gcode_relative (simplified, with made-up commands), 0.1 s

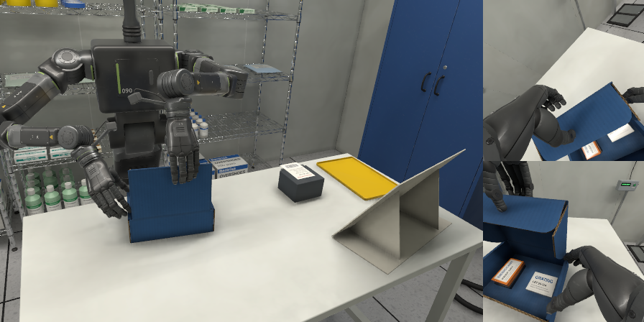R 501 -109 96, 5 57 -82, 99 -12 -3, 94, tips 15 -8 124, 20 101 125, 4 101 125, -12 102 121, -28 101 104. L 591 13 216, -21 2 -98, -97 9 21, 54, tips 15 -13 124, 21 -82 125, 4 -82 125, -13 -83 121, -27 -85 109. Base. Camera 1394 -167 658, -81 37 -45, 39 92 6

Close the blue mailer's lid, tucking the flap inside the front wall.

T1 G91 G1 X0.3 Y0.6 Z-3.9
T2 G91 G1 X-0.5 Y-0.1 Z0.3 A0.0 B0.0 C0.0 S51.5
